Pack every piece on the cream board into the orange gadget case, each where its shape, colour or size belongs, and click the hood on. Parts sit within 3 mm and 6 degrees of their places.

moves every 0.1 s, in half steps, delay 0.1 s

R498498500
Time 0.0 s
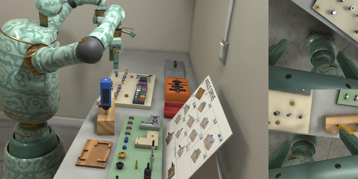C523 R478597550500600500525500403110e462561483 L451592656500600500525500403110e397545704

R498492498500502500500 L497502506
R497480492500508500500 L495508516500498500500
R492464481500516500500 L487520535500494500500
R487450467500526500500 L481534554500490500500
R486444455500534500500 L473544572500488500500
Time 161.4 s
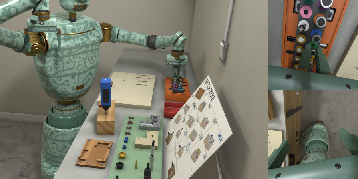C523 R406579531500600500403500476110e342556526 L560635610501600500400501509011e531598673

L500502500500500502510
L500502500500500502505
hold
hold
L498490502
L498478502
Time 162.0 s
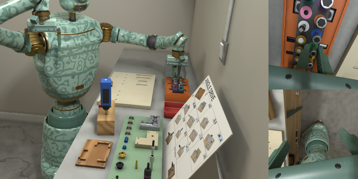C523 R406579531500600500403500476110e342556526 L560635610500600500400500509016e531598672

L490466501500498498500
L472458501500492498500
L448464501500486498500
L426482499500482500500
L408498498500478502500
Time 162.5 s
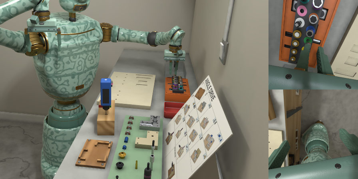C523 R406579531500600500403500476110e342556526 L555627609501600500400501504016e531593675

L394506496500474502500
L388506498500472502500
L386506498502470502500
L388506498502470502500e501488490
L386506498500472504500e500490482
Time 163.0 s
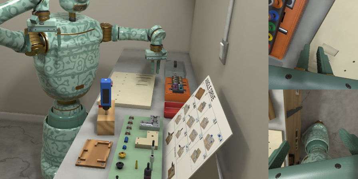C523 R406579531500600500403500476110e342556526 L525628608502600501402502478016e532588677

L388506496500472504500e498486474
L386506496500472502500e496484459
L386506498500472502500
L388506498500472502500
L392504496500472502500
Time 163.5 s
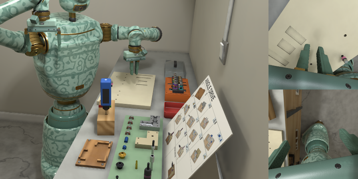C523 R406579531500600500403500476110e342557526 L497629606501600500411501455016e531583667

L394504496500474502500
L406510497500476502500
L424522497500482502500
L448528497500488502500
L474528500500494502500e494522479
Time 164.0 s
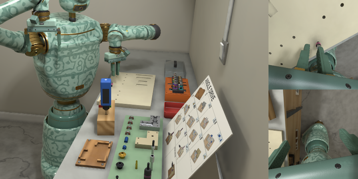C523 R406579531500600500403500476110e342556526 L473633605501600501422501438016e526579652

L490522501e499524492
L496512502e500518498
L498504500
L500500500
hold
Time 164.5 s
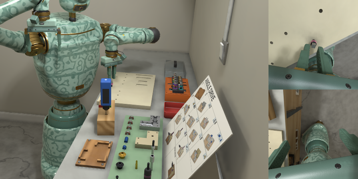C523 R406579531500600500403500476110e342556526 L471637605500600501423500436016e526582651

hold
hold
L498510500
L498518498500500502500
L500522500
L502518500
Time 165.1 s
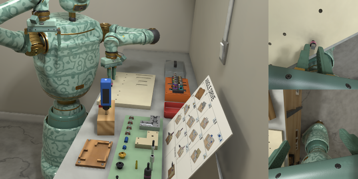C523 R406579531500600500403500476110e342556526 L471639605499600501423500436016e526585652

L500512502
L498504500
hold
L500500500
L500500500500500500483
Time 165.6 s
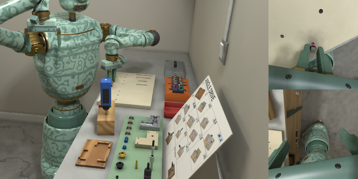C523 R406579531500600500403500476110e342556526 L471642605499600500423500436016e526587652

hold
hold
hold
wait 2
L500490502
L500480502
